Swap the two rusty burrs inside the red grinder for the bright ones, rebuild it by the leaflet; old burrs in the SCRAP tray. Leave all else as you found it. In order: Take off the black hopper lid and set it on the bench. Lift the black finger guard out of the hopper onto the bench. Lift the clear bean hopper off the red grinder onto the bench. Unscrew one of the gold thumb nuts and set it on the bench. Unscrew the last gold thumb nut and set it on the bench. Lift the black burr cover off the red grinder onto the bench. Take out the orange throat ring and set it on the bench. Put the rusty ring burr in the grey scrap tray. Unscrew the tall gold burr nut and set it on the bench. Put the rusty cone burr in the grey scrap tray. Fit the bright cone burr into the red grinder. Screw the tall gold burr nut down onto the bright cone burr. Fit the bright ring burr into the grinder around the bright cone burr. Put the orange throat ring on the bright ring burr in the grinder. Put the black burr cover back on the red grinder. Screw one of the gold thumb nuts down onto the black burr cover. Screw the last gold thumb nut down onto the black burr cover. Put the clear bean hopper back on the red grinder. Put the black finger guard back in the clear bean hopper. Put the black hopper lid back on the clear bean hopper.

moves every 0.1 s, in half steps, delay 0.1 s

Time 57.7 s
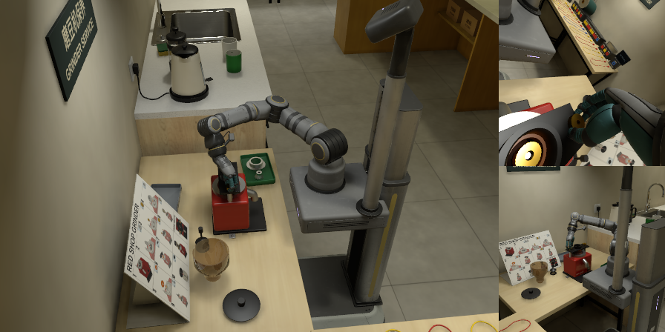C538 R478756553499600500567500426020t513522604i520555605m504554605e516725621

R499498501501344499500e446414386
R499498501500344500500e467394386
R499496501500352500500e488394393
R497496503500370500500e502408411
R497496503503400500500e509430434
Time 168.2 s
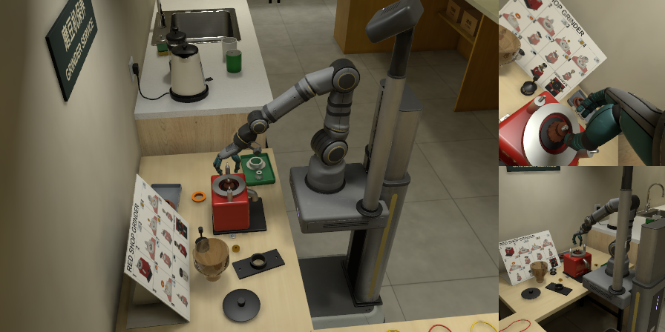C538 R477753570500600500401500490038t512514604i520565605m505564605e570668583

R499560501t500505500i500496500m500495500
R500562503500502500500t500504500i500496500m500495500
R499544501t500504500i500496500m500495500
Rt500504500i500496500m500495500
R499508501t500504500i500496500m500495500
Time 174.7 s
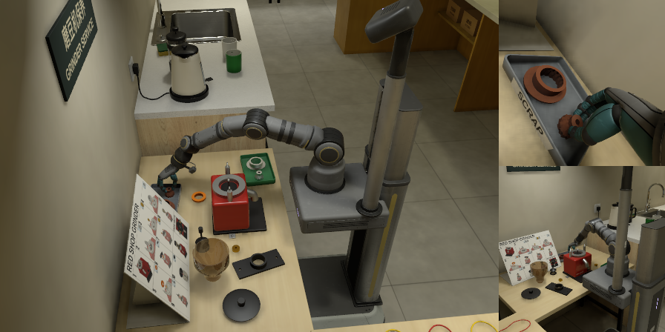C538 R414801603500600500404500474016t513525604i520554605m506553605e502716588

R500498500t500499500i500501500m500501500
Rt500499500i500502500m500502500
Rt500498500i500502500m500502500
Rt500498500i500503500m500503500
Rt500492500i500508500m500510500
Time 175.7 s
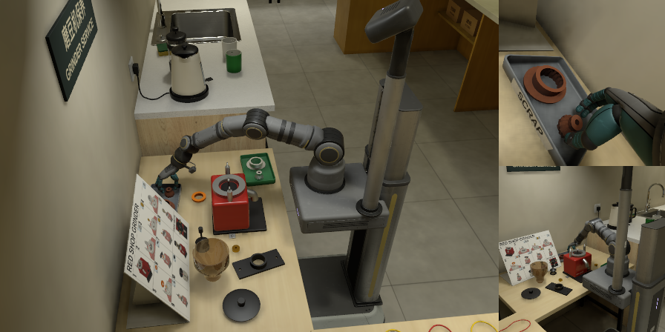C538 R414801603500600500404500474039t513514604i520565606m506565606e502716588

R503460500
R510432502
R524418508
R559420519e539410491
R598436529500498497500
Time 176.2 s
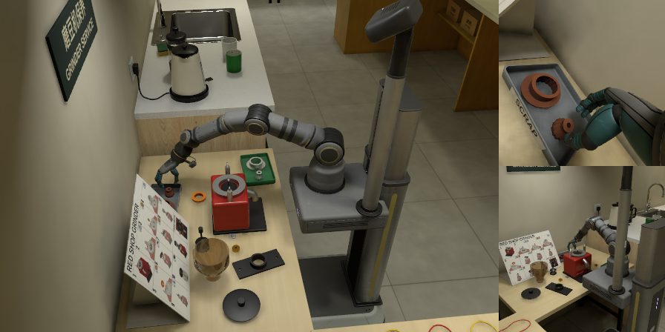C538 R416791603499600500404499474040t513513604i520566606m506565606e506705587

R629462536500496497500
R646484539
R653498541499496499500
R654504542499496499500
R654504542499494499500
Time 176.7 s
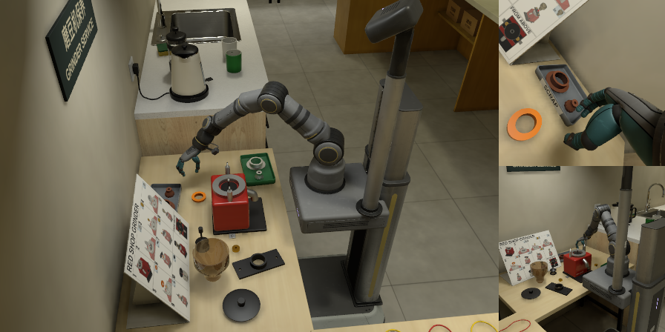C538 R443785610500600500404500472040t513513604i520566606m506565606e521686592

R654506542
R653506541501496499500
R654506542501496499500e559466511
R653506544
R651506542499496499500
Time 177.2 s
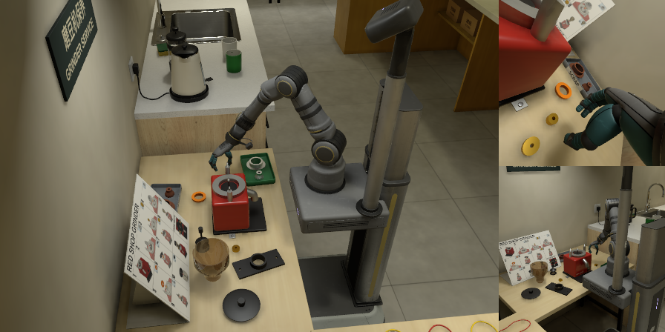C538 R474785619499600501405500469040t513513604i520566606m506565606e534677595

R648508542499496499500
R640512539
R612522532500496497500
R580526521
R545524513
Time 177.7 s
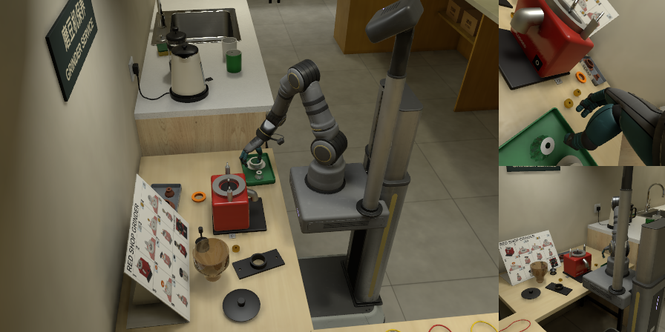C538 R502788626500600500406500467040t513513604i520566606m506565606e541676599

hold
hold
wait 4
R497500500
hold
hold
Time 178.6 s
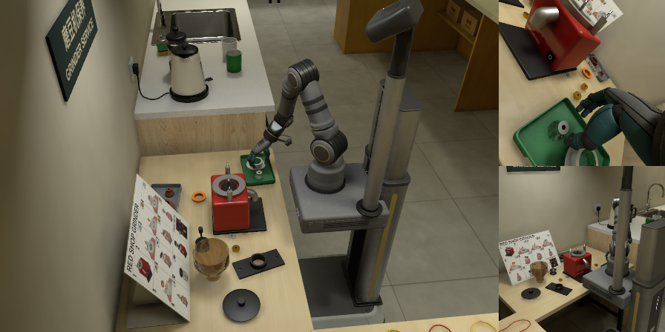C538 R506790628500600500406501466040t513513604i520566606m506565606e541676601

R496524498t500506500i500494500m500494500
R496546498499500501500
R496564498i500493500m500494500
R497562500t500504500i500493500m500494500
R499544499t500504500i500493500m500494500
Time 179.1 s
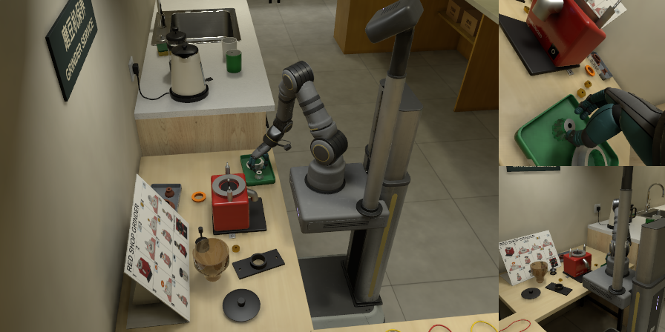C538 R505799627500600499406500466027t513519605i520558606m506558606e536681606

Rt500504500i500493499m500494499
Rt500504500i500493499m500494499
Rt499500500m500499500
Rt500507498i499497499m499497499
Rt501514496i498496498m499495497
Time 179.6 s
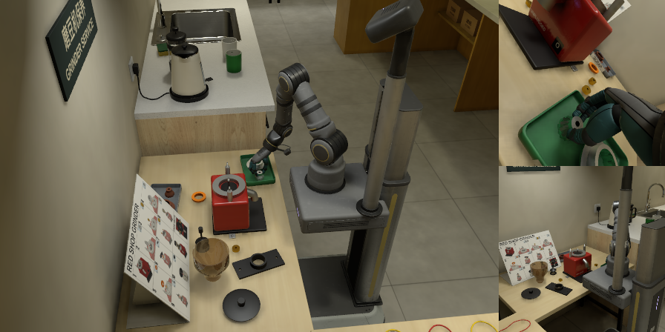C538 R505802627500600500406500466019t512521605i521551605m506553606e534683608

Rt502519494i498494497m499492496
Ri498493498
R499492501i499492498m500491497
R500482500
R500468500i499491497
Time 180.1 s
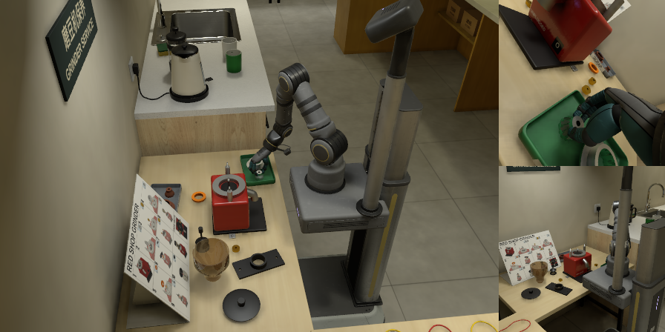C538 R505801627500600500406500466016t513524604i520551605m505553605e535683608

R499456499
R499442499
R499428499500498500500
R496406493500496500500
R491384484500494500500
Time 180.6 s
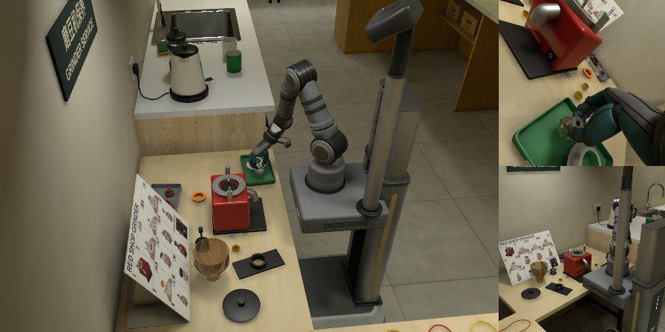C538 R505789627500600500406500465016t513523604i520551605m505553605e542675600

R484370471500490500500
R479366457500484500500
R470372441500478500500
R463382425499474499500
R454394409499468499500
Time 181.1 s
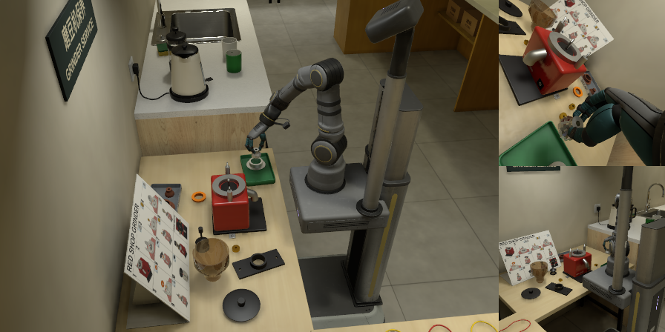C538 R500762618499600500411500455016t513523604i520551605m505553605e561668584

R449410398499464499500
R443424386500460500500
R439438379500458500500
R438450375500456500500
R435460372497456500500
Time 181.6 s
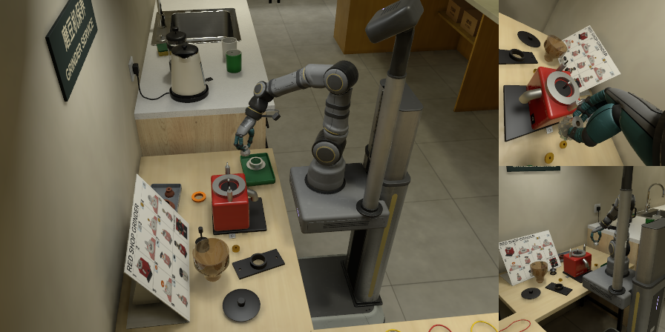C538 R489747595500600501427501432016t513523604i520551605m505553605e568668579

R437476373497456500500
R438494377497456500500
R450516399499464501500
R466536431499474501500
R482538463
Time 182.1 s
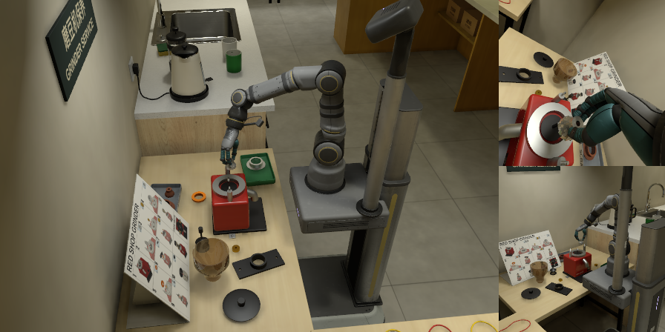C538 R478746572500600500449500414016t513523604i520551605m505553605e558668580

R492528486
hold
hold
hold
hold
hold
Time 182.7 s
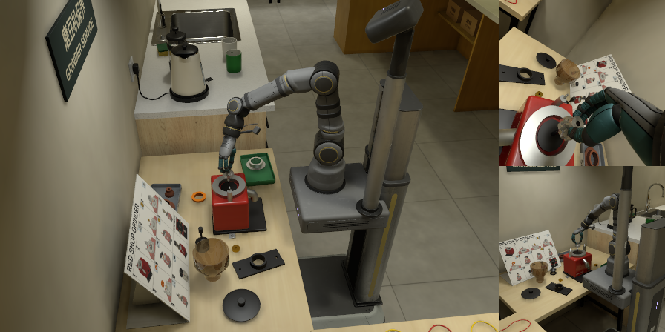C538 R477750570500600500451500413016t513523604i520551605m505553605e556668580

R499518501
R499536501
R500554500
R500560500
R500558500
R499552501
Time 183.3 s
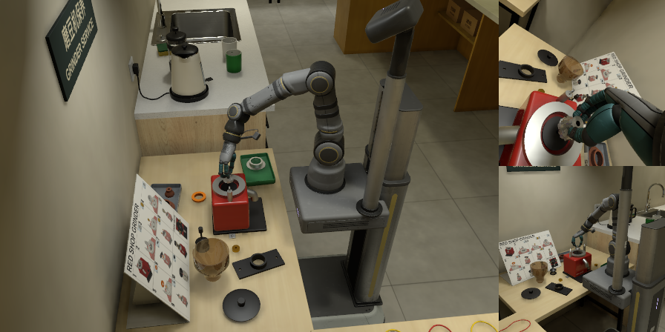C538 R477758570500600500451500413016t513523604i520551605m505553605e550669581

R499536501
hold
hold
hold
Rt501513497i499494498m500493497
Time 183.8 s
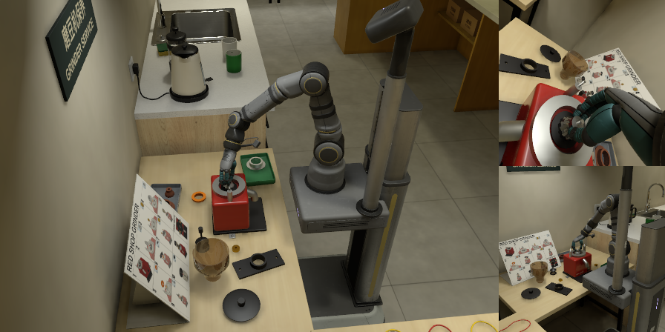C538 R477764570500600500451500413016t513523604i520551605m506553605e548670582

R500498500t500504499i500498499m500498499
Rt500499500i500501500m500501500
Rt500499500i500502500
R499498501t500499500i500502500m500502500
Rt500498500i500502500m500502500
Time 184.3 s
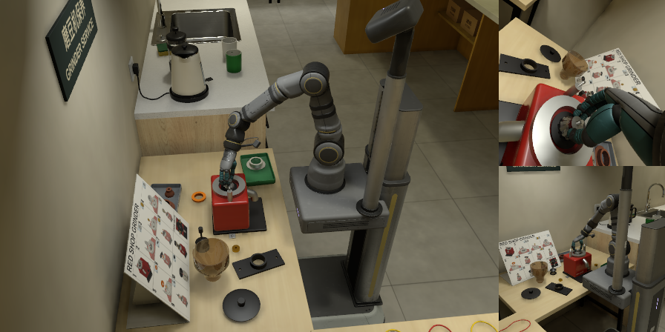C538 R477764570500600500451500413021t513521604i521553605m506554606e548670581

Rt500495500i500507500m500507500
Rt500490500i500512500m500511500
Rt500493500
Rt500497500
Ri499502500
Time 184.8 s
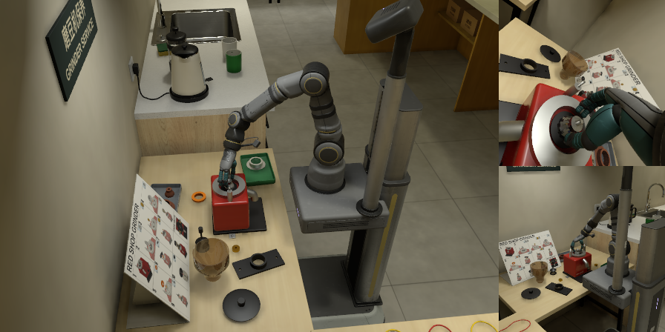C538 R477764570500600500451500413040t513513604i521565605m506566606e548670582

R500490500
R500470500
R500448503
R498430507500498500500
R491420525500496500500
R483416552500492500500
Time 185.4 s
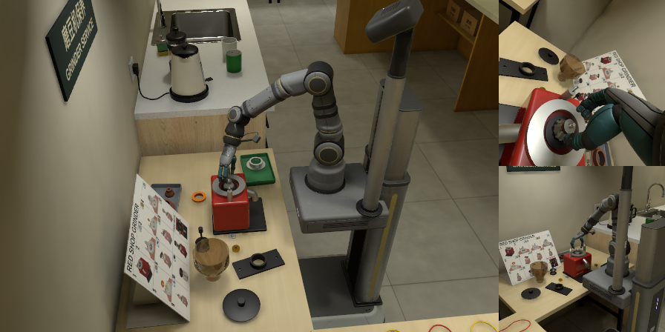C538 R477756570500600500451500413040t513513604i520565605m506566606e553669581

R471432584500488500500
R465462609500486497500
R462500623500484497500
R459532626501484499500
R462560617500484500500
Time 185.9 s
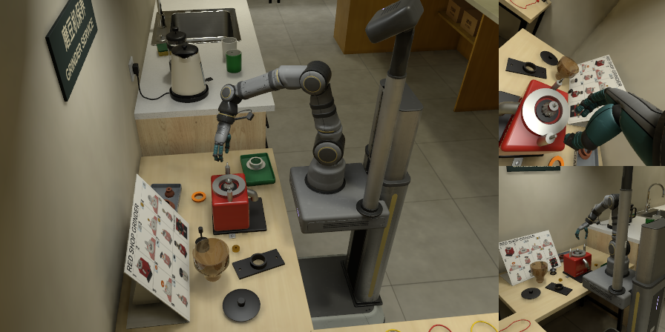C538 R471746589500600500459500409040t513513604i520565605m506566606e543672586

R467584602501486501500
R473604583500488500500
R479618563501490501500
R486628546
R489634532501496501500
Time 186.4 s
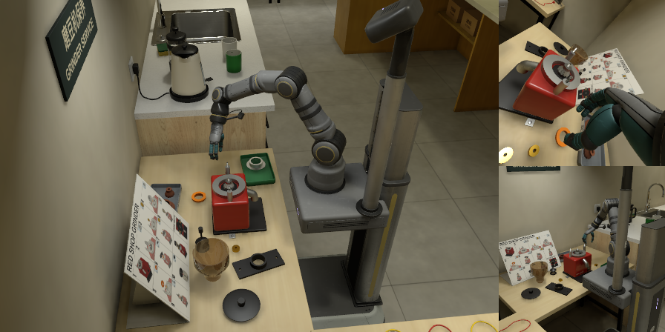C538 R465765608500600500468500405040t513513604i520565605m506566606e526683597

R494634520
R495628510
R498612504
R500588503
R500560500
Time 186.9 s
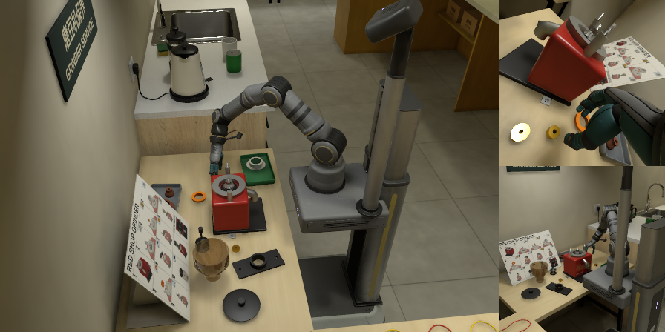C538 R464791611500600500469500405040t513513604i520565605m506566606e517695603

R500530500
hold
R500502500500500500500
hold
hold
R501518499t500503500i500497500m500496500
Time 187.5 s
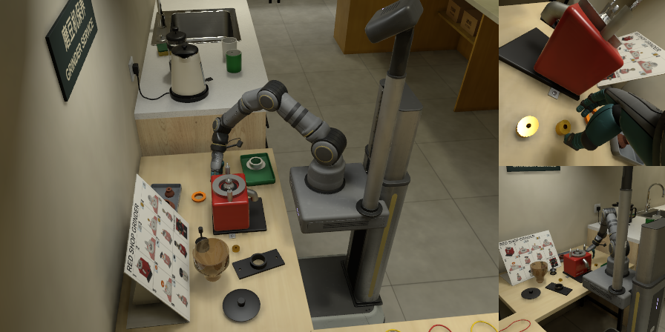C538 R464797611500600500469500405040t513513604i520565605m506566606e516697604

R503538500t500505500i500495500m500494500
R503552500t500505500
R500550500t500505500i500495500m500494500
R500534500t500504500i500495500m500494500
R499518499t500504500i500495500m500494500
